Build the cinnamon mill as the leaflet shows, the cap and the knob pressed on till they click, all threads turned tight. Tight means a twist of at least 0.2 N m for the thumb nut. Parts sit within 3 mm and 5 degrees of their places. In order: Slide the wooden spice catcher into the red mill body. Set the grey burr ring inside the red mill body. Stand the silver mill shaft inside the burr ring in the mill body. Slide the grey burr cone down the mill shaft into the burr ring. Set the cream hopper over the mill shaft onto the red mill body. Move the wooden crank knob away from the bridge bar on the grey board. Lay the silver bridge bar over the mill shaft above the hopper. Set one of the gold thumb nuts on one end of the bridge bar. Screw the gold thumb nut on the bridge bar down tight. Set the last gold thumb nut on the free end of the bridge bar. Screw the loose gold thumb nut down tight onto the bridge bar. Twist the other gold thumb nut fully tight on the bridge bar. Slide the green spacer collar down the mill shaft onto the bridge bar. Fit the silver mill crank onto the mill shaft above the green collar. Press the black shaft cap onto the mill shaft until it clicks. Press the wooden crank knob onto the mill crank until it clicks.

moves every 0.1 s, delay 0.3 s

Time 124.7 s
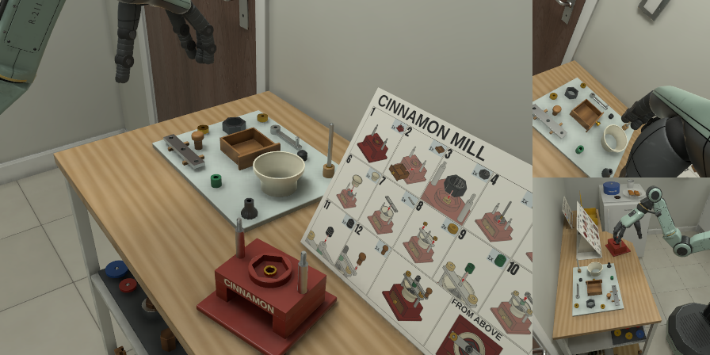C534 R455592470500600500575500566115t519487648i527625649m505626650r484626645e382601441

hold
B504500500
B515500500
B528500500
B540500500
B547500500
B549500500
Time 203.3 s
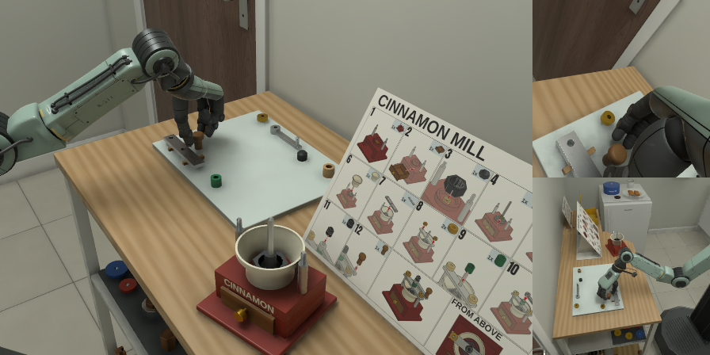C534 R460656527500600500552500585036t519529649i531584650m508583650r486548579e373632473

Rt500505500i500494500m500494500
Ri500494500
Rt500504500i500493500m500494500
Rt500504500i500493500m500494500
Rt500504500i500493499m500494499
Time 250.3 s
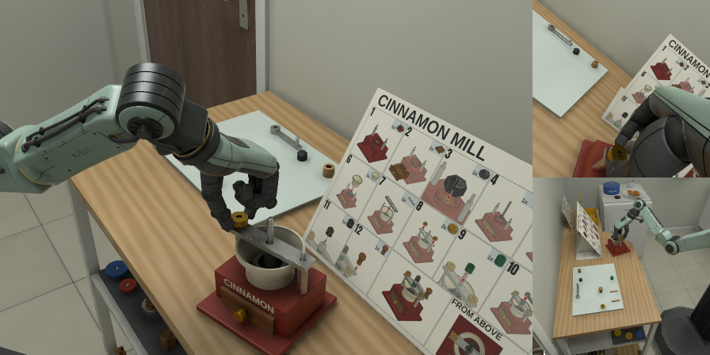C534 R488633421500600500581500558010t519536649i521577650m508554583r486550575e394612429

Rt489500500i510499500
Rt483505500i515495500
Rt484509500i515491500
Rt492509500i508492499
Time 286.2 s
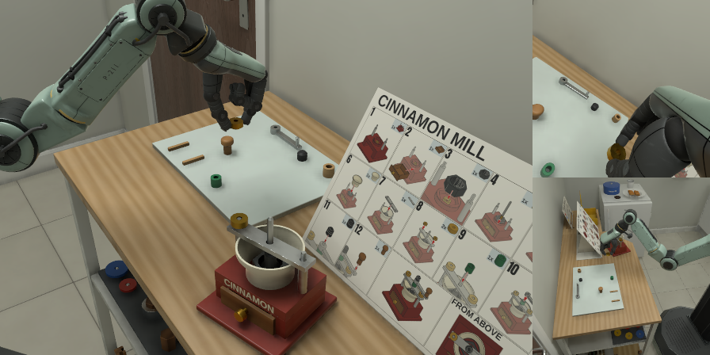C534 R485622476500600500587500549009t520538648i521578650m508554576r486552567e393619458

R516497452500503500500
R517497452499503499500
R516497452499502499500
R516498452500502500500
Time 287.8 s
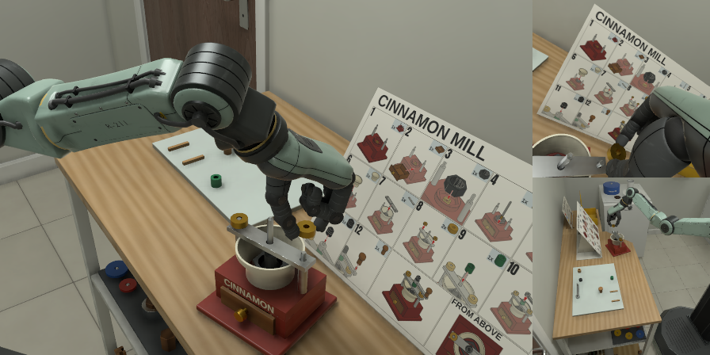C534 R511623402500600501593500536009t520538648i521578650m508554576r486552567e409586420

hold
hold
hold
R499500500t502511497
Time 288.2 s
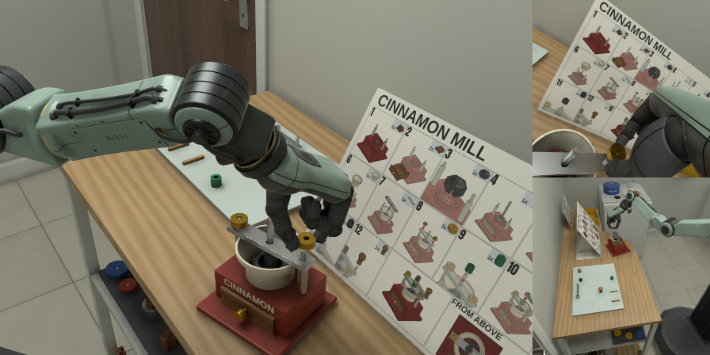C534 R511627402500600500594500535009t520538648i521578650m508554576r486552567e408589420

R499501500
R498502499
R498502500500500501500
R498502500
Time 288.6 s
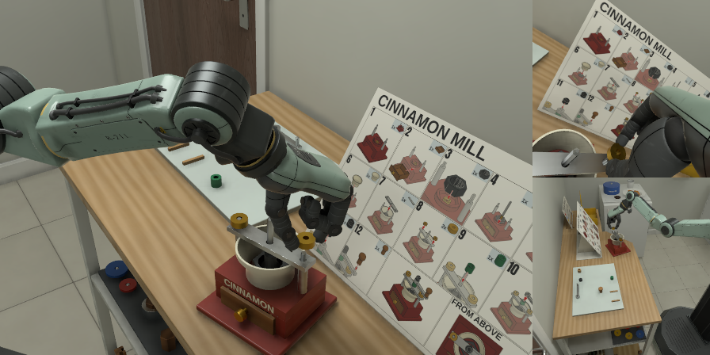C534 R511627402500600500594500535009t520538648i521578650m508554576r486552567e408589420

R499503500
R499504500
R500503500
R500503500
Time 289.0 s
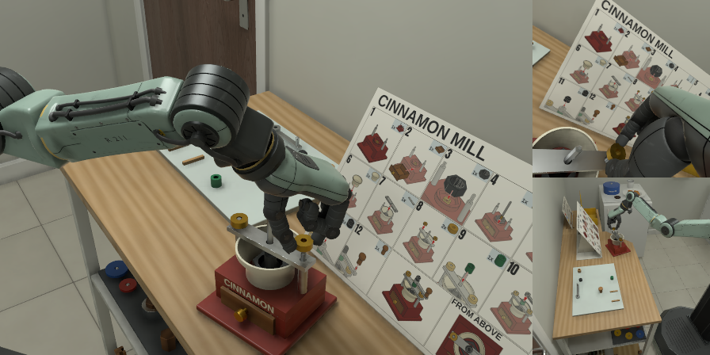C534 R511628402499600500594500535009t520538648i521578650m508554576r486552567e408590420

R500503500
R500503500
R500504500
R499504500
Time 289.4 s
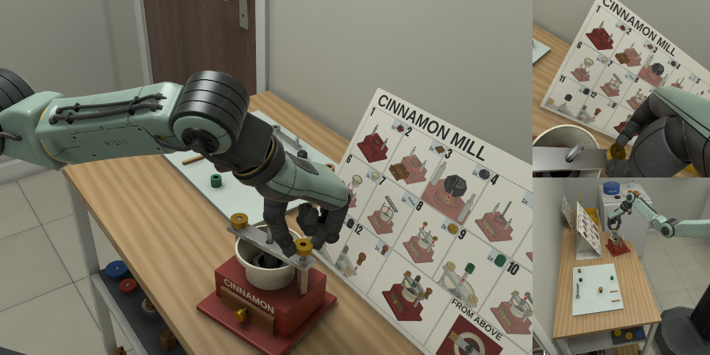C534 R511630402499600500594500535009t520538648i521578650m508554576r486552567e407590420

R499504500
R499504500
R499498500
hold
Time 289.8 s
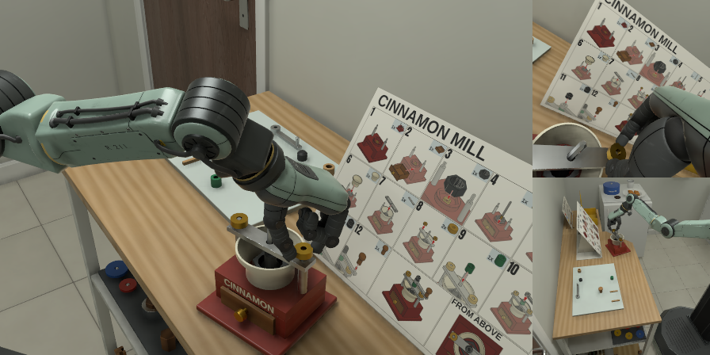C534 R511632402500600500594500535009t520538648i521578650m508554576r486552567e407591421

hold
hold
hold
hold
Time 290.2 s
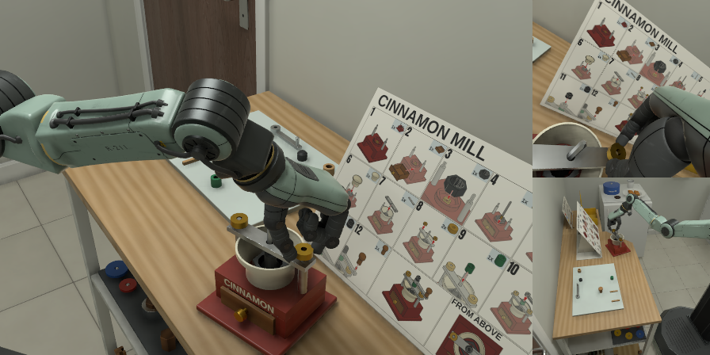C534 R511632402499600500594500535009t520538648i521578650m508554576r486552567e407591421

Rt501506498i501494498m500500501r500500501
Rt500496500i500504500m500500503r500499502
Rt498495500i501505500r500499503
Rt493497500i507502500m500500503r500499503
Rt487502500i513497500m500500503
R500500501t485507500i515493500r500500502
Rt489509500i510492500m500500502
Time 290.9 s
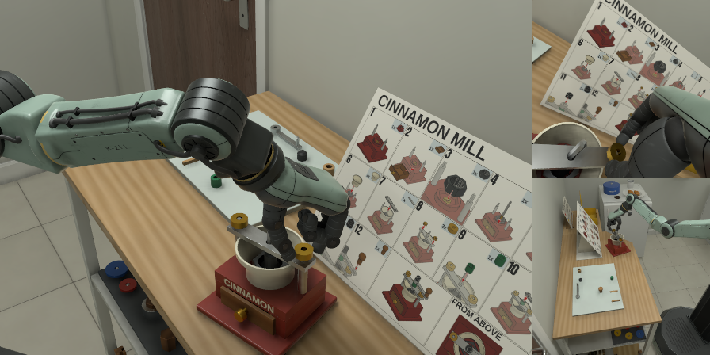C534 R510632402499600500594500535013t520535648i521582650m508554579r486551569e407591421

Rt497509500i502492500r500500502
Rt505511499i496490498m500500501
Rt509511499i494489497m500500501
Rt510507500i495492498
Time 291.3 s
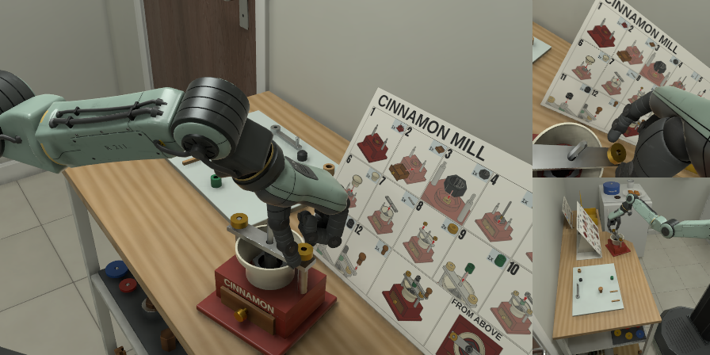C534 R510632402499600500594500535006t503540648i538576650m508554582r486551572e407591421

Rt510506499i495493498m500500501
Rt511507498i495493497r500500501
Rt511507498i494493497
Rt512508497i493493496
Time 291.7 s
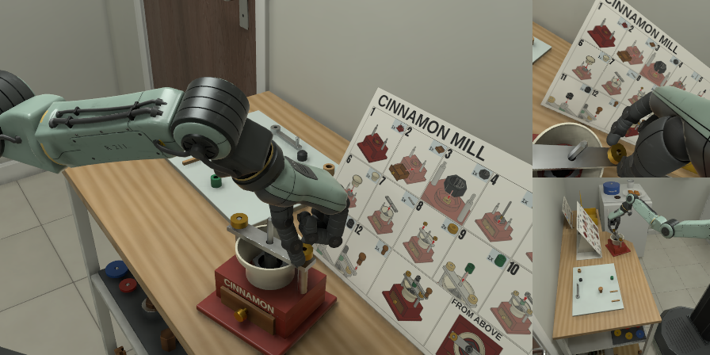C534 R510631402499600500594500535000t505545649i535572650m508554583r486551573e407591421

Rt512509497i493492497m500500501
Rt512510497i493491497
Rt511511496i495490497
hold
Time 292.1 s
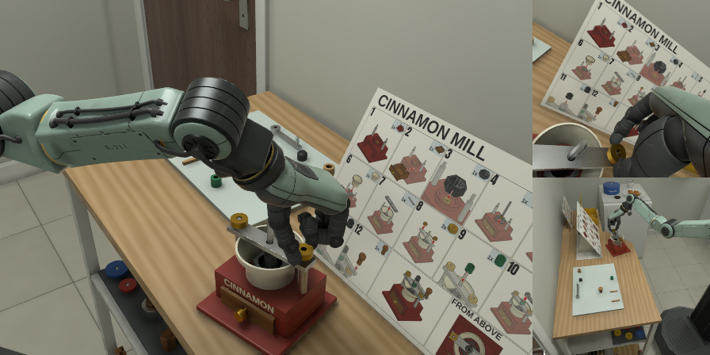C534 R511632402499600500594500535004t510541649i531575650m508554584r486551574e407591421

Rt503499499i498501500
Rt502496500i499504500
Rt501496500i499504500
Rt496497500i503502500
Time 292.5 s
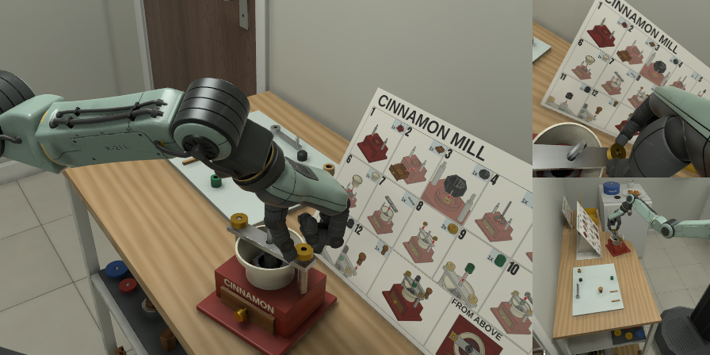C534 R511632402499600500594500535008t520539649i521579650m508554584r486551574e407591421

Rt488501500i510499500
Rt483505500i515495500
Rt484508500i514492500
Rt493509499i507492499
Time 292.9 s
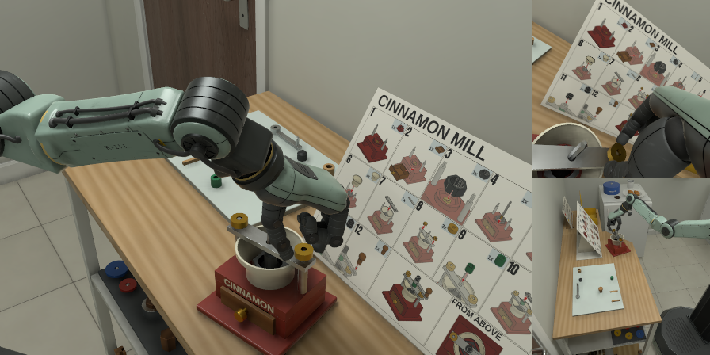C534 R510631402499600500594500535014t522535648i520582650m508554584r486551574e407591421

Rt503511499i499491498
Rt509512499i495489498
Rt511507500i495492498
Ri495493498
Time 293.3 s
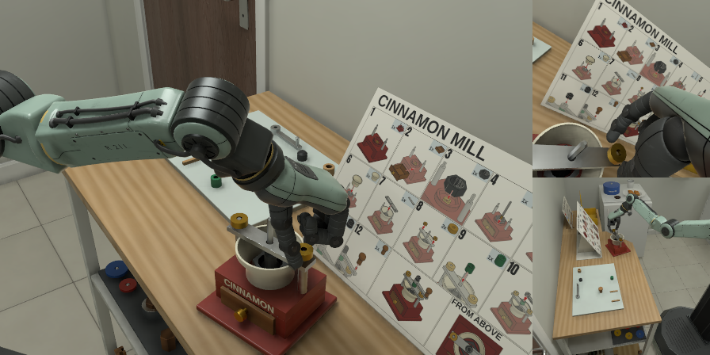C534 R510632402499600500594500535003t502542648i538575650m508554584r486551574e407591421

Rt510506499i495493498
Rt510507498i494493497
Rt511507497i493493497
Rt513508497i493493497
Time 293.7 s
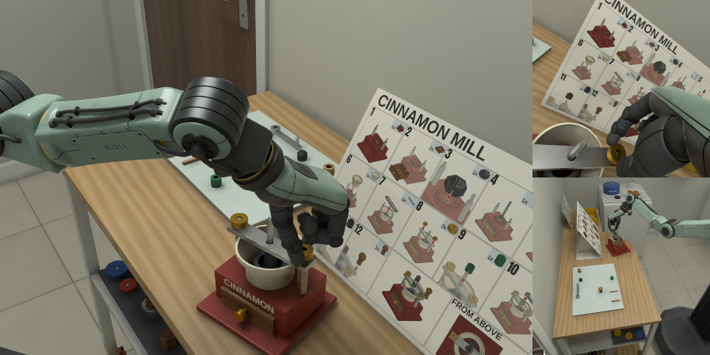C534 R510631402500600500594500535000t506544649i535572650m508554584r486551574e407591421

Rt513509497i493492497
Rt512510497i494490497
Rt510511496
Rt504500499i497500499
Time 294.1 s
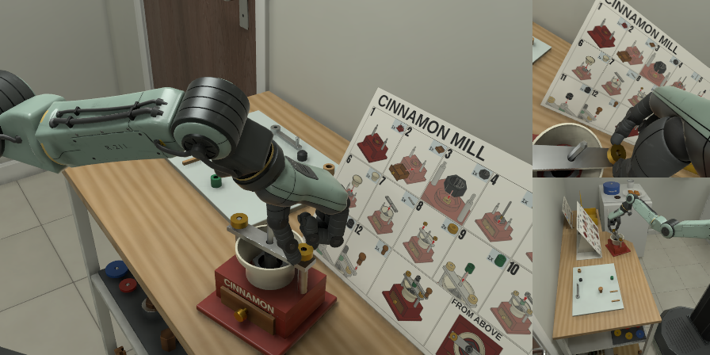C534 R511631402499600500594500535005t510541649i529576650m508554584r486551574e407591421

Rt503498500i499502500
Rt502496500i499504500
Rt499497500i501503500
Rt491499500i507501500
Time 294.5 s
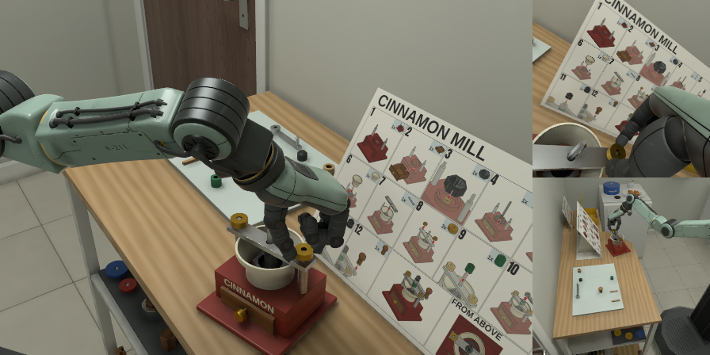C534 R511632402500600500594500535009t520538649i521579650m508554584r486551574e407591421

Rt484503500i514497500
Rt483508500i516493500
Rt489509499i510492499
Rt499510499i502491499
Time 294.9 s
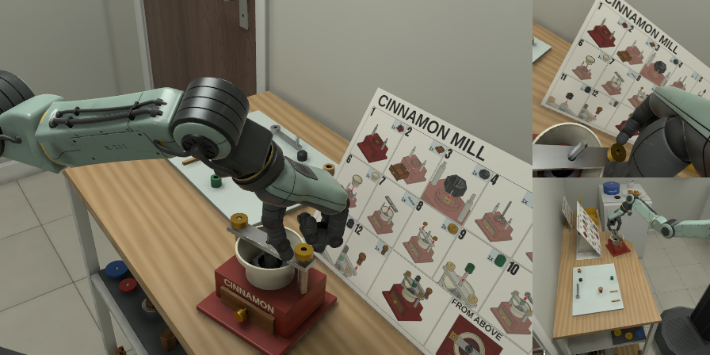C534 R510632402499600500594500535014t519534649i523583650m508554585r486551574e407591421

R500500500t507511499i496489498
Rt509511499i494489497
Rt510506500i495493498
Rt510506499i495494498
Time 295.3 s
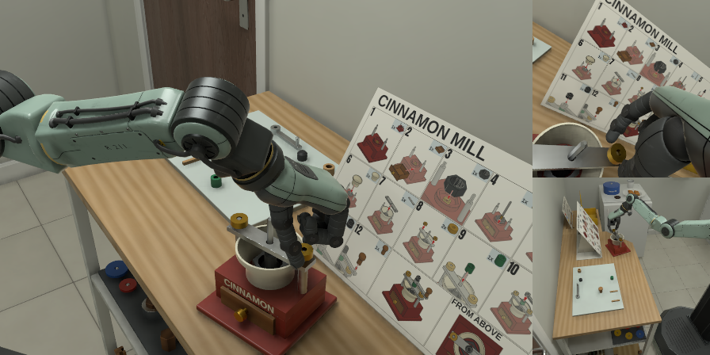C534 R510632402499600500594500535001t503544648i538574650m508554585r486551574e407591421

Rt511506499i495494498
Rt511507498i493493497
Rt512507497i493493497
Rt513508497i493492497
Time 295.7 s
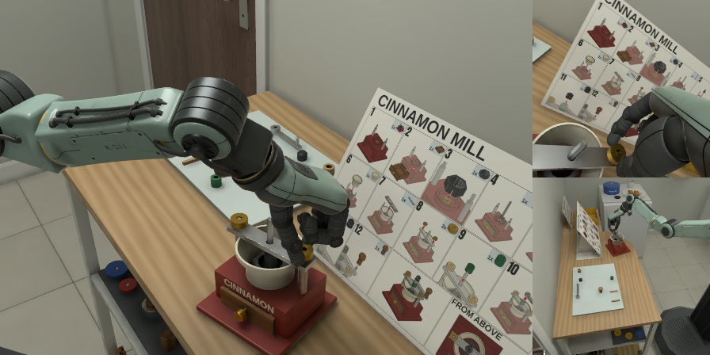C534 R510631402499600500594500535000t506545649i535572650m508554585r486551574e407591421

Rt512510496i493491496
Rt511511497i495490497
Rt509512496
Rt504499499i499501500
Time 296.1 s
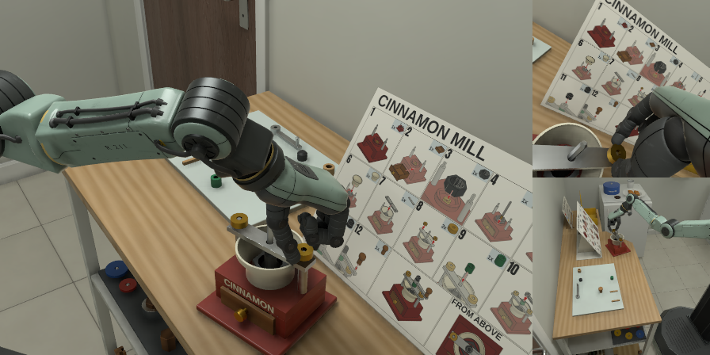C534 R511632402500600500594500535006t513540649i527577650m508554585r486551574e407591421

Rt502496500i499504500
Rt500496500
Rt494497500i504502500
Rt487501500i512498500
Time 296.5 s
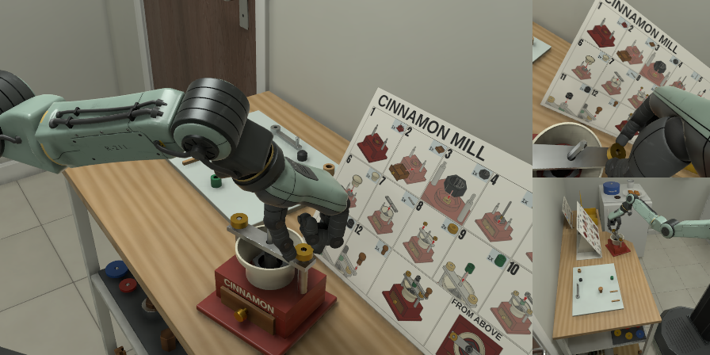C534 R511632402500600500594500535009t521538648i521579650m508554584r486551574e407591421

Rt483506500i516494500
Rt485509500i513492500
Rt495509499i505492499
Rt504511499i497490498
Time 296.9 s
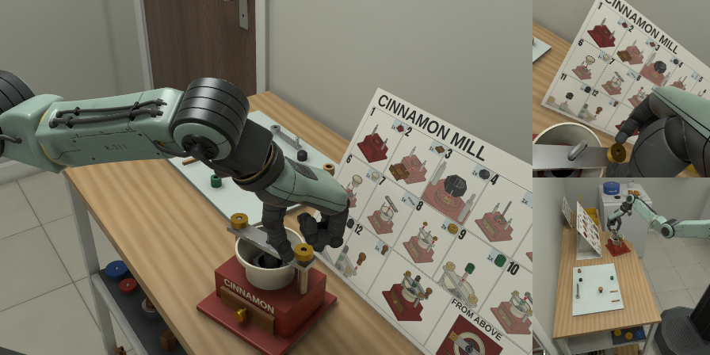C534 R510632402499600500594500535014t515534648i526582650m508554585r486551574e407591421

Rt509512499i494489497
Rt510507500i495492498
Ri496493498
Rt510506499i495493498
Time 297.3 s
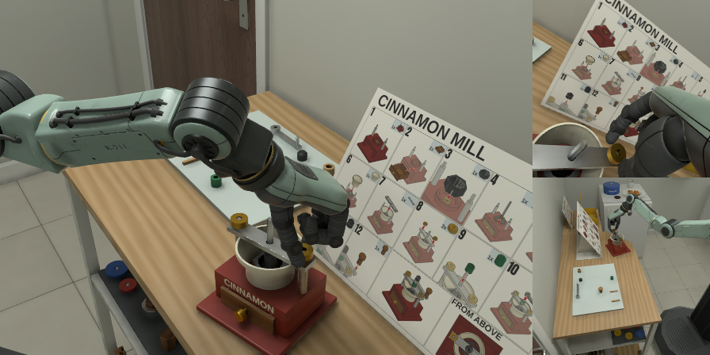C534 R510632402499600500594500535000t503544648i538573650m508554585r486551574e407591421

Rt511506498i494493497
Rt512506497i493493497
Rt513508497i493493497
Rt513509497i493492497
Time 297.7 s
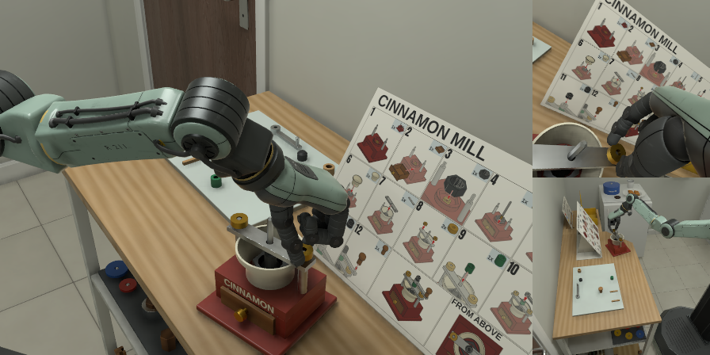C534 R510631402499600500594500535000t506544649i534573650m508554585r486551574e407591421

Rt512511497i494490497
Rt510512496
Rt505500499i497500499
Rt503497499i498503499
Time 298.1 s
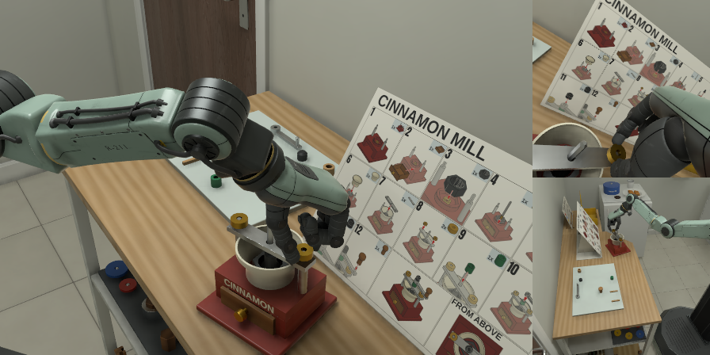C534 R511632402500600500594500535007t514539649i526578650m508554585r486551574e407591421

Rt502496500i499504500
Rt497497500i502503500
Rt489500500i509500500
Rt484504500i515495500
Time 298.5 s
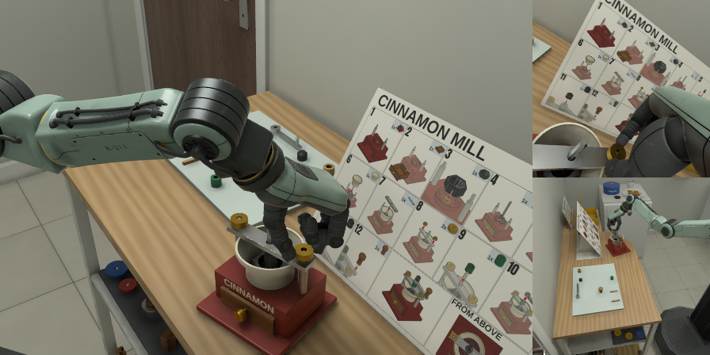C534 R511632402499600500594500535011t521537648i520580650m508554585r486551574e407591421

Rt484508500i515492500
Rt491509500i508492500
R500500500t500510499i500491499
Rt508511499i495489498
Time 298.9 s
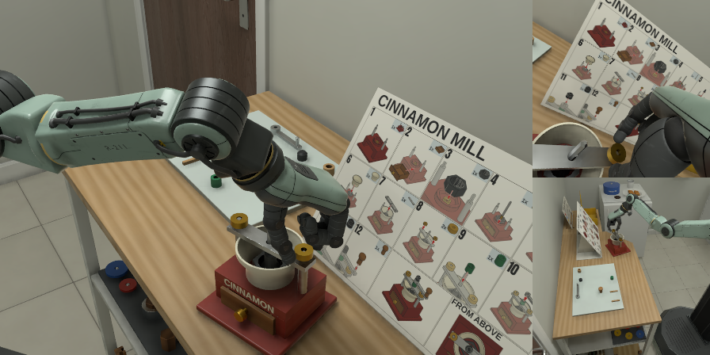C534 R510632402499600500594500535013t511536648i530581650m508554585r486551574e407591421

Rt509511498i494489497
Rt509506500i495493498
Rt510506499
Rt512505499i495494497
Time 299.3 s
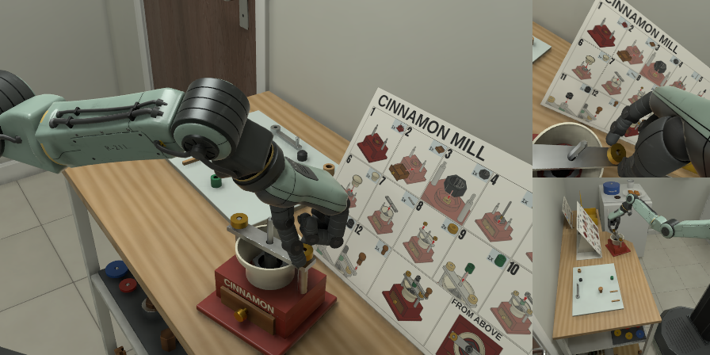C534 R510632402499600500594500535000t504546648i536571650m508554585r486551574e407591421

Rt512506498i493494497
Rt513507497i493493496
Rt513508497i493492497
Rt512510497i494490497
